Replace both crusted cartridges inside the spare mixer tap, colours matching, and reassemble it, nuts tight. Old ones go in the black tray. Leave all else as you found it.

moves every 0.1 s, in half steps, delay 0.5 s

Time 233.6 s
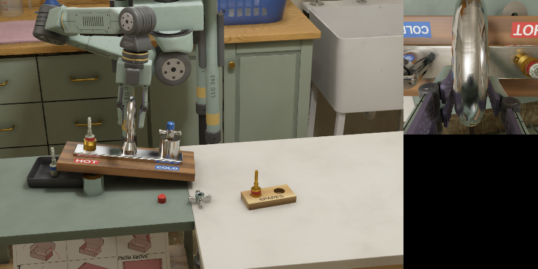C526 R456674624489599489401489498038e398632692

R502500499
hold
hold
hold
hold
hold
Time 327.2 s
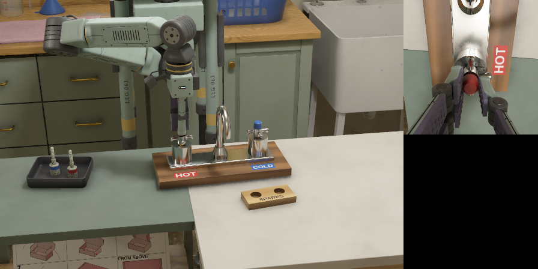C526 R487679622500600500518500402018e410633666

R500530500
R500526500
R500514500
R500500500
R500496500
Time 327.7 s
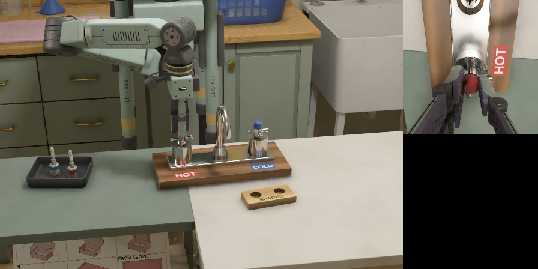C526 R487680623500600499518499402017e409634666

hold
hold
R500500500500500500500
hold
hold
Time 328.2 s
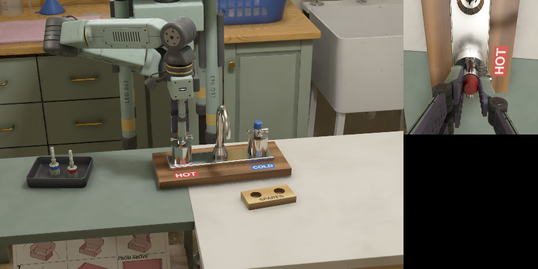C526 R487680622500600500518500402017e409633666

hold
R500500500500500500516
hold
hold
hold
hold
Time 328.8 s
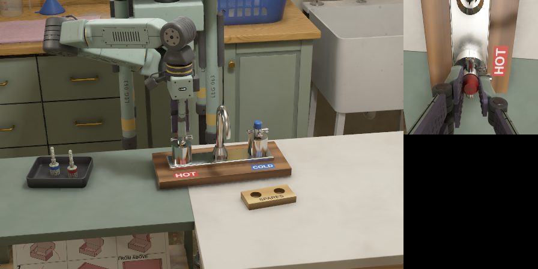C526 R487680623500600499518499402017e409633666

hold
R500494500
R500478500502500499500
R493464499503494501500
R477460499501484502500
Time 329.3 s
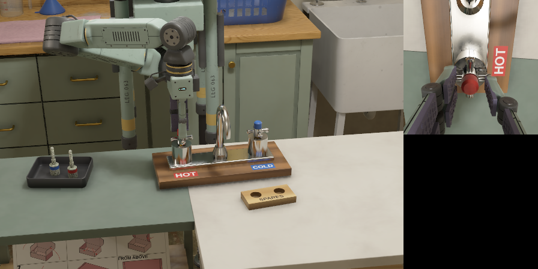C526 R487680622500600499518499402034e409633666

R459470494500472500500
R443484494500466500500
R435494491500464500500
R433500492500462500500e471528531
R433502492500462500500e475514538
R433500492501462502500e478498545
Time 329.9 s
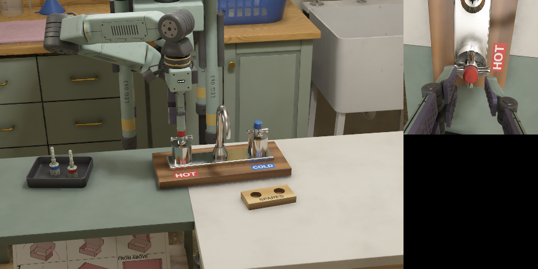C526 R485674622500600500523500403034e409632667

R433500492501462502500e481494546
R433500492500462500500e484492547
R433500492500464500500e485494544
R433500492498464501500e486504534
R435502491499462503500e489500535
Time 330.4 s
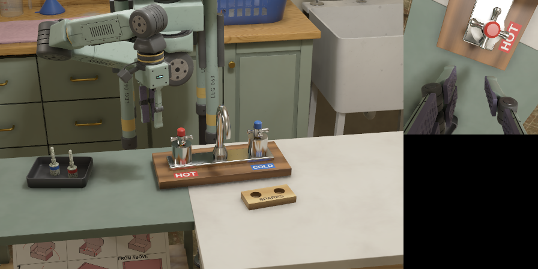C526 R469672620501600500553500415034e402639675

R432506490501460502500e490502532
R433508492500462500500e491502530
R435516493500462500500e490502532
R437524492498462501500e489510526
R447536494501462502500e487524518
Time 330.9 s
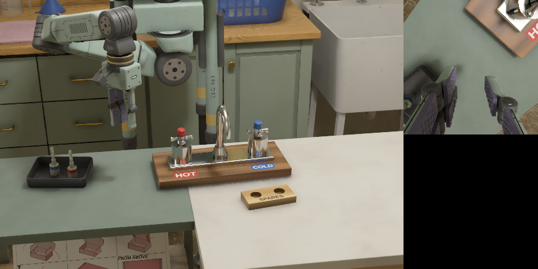C526 R451672619501600500578500438034e398638686

R457546495501462502500e489522517
R471552497500462500500e493512517
R487542497498468501500
R496522500
R500506500
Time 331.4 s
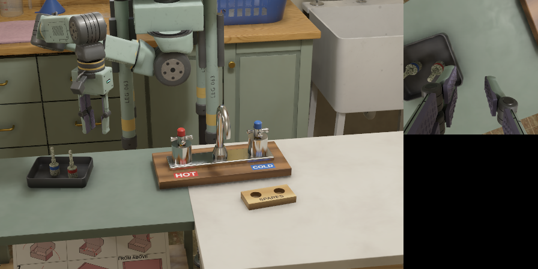C526 R434675617500600500595500468034e395639694

R500498500500500500500
hold
R500500500
R500506500500500500482
R503522501
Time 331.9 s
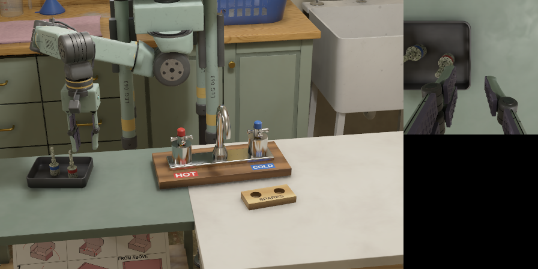C526 R427686616500600500600500496034e393644697

R503542501
R502560499
R502566499
R502554499
R500538500
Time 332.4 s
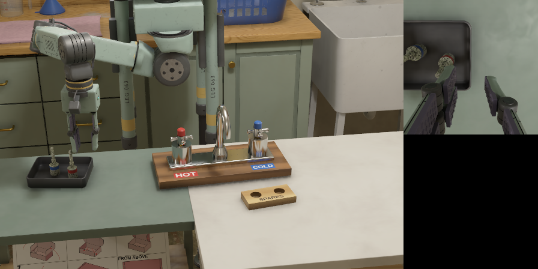C526 R428688616500600500600500496030e393645697

R498526501
R503520501
R505510502500498500500
R510502502500496500500
R512500501500494500500
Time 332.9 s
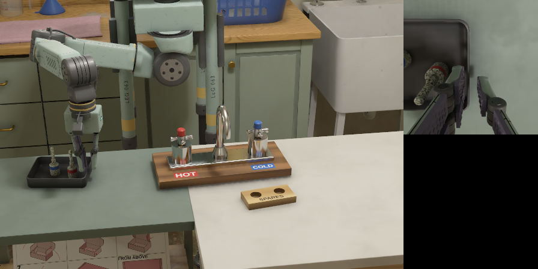C526 R428701616500600500600500496016e391650697

R516500501500492500500
R519500502500492500500
R522500502500490500500
R524500503500490500500
R524500503500490500500
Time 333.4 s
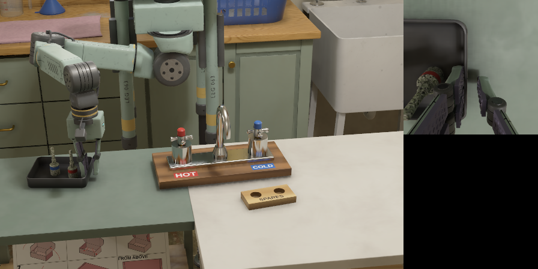C526 R429704616500600500600500498016e391652697

R526500502500488500500
R524500503500488500500
R522500502500490500500
R519500502500492500500
R514500502
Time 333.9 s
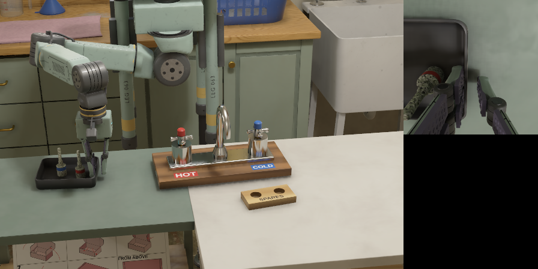C526 R435704616500600500600500506016e391652696

R510500502499496498500
hold
hold
hold
R497492499502500499510
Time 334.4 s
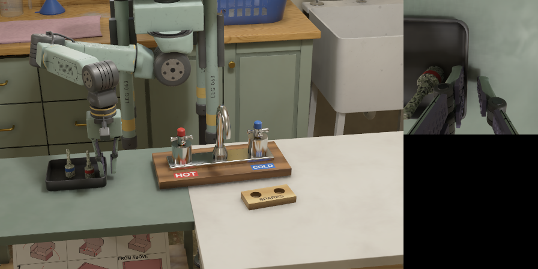C526 R440704617499600500599501515016e392652693

R495480498
R495460498
R498442501
R501424502
R501410502
R501406506
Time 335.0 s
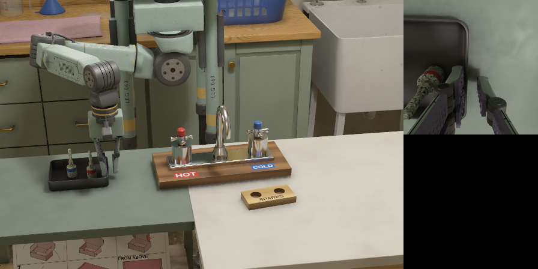C526 R441704617500600500599500517016e392652693

R503408510
R502420512
R503436510
R501466506
hold
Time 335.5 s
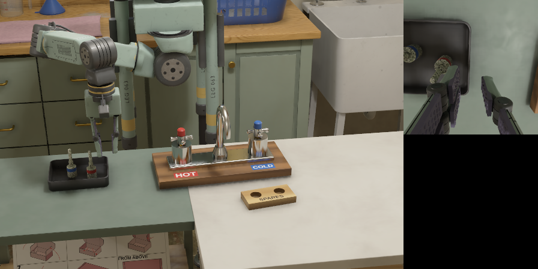C526 R440687617500600500599500517026e394644693

R500500500
hold
R500500500500500500524
hold
hold
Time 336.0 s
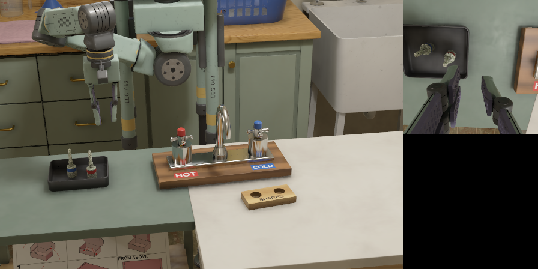C526 R441669620500600500599500517026e397635694

hold
hold
hold
hold
hold
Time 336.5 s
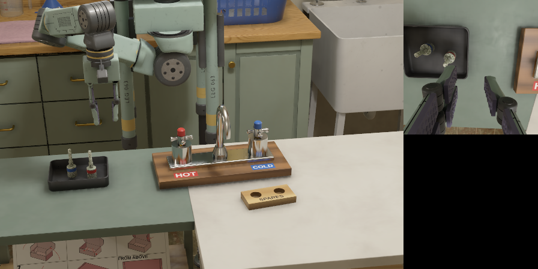C526 R441669620500600500599500517037e397635694

hold
hold
hold
hold
hold
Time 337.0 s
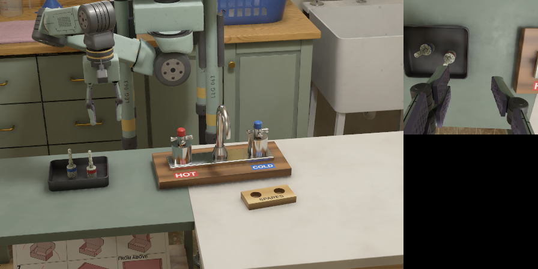C526 R441669620500600500599500517050e397635694

hold
hold
hold
hold
hold
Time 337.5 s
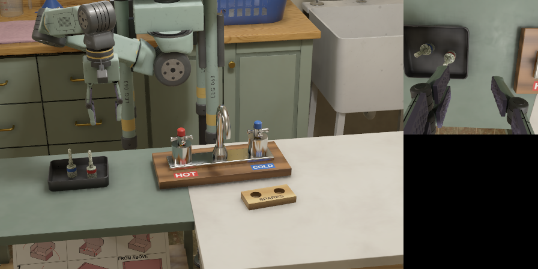C526 R441669620500600500599500517050e397635694

done
